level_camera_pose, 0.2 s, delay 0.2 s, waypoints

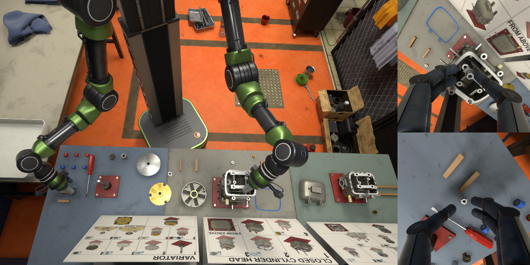R -521 1031 190, 0 100 0, -74 0 67, 25, tips 0 -22 145, 12 20 147, -12 20 147. L 231 825 163, 0 100 0, -80 0 -60, 28, tips 0 27 147, 12 -19 147, -12 -19 146. Base. Camera 1080, 4 91 41, 100 -4 0
R370758297500600500426500567025t500500500i500500500m500500500 L558706291500600500420500440028t500500500i500500500m500500500 B500500500

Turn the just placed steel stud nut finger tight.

R370757298500600500426500567025t500500501 L557707294500600500420500440013t500494498 B499500500
